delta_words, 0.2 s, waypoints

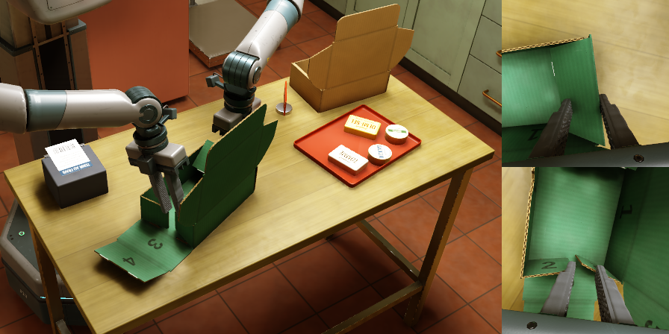R -109 1069 1074, 24 96 -12, 82 -27 -51, 31. L 18 1080 1242, -4 100 -7, 56 8 82, 42. Base. Camera 1148, 4 66 75, 100 -6 0

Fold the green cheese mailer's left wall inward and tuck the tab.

R left 5 down 21 near 1 tipleft 2 open 3 L right 11 down 24 away 15 tipaway 4 ccw 1 tipright 2 close 15 B500500500
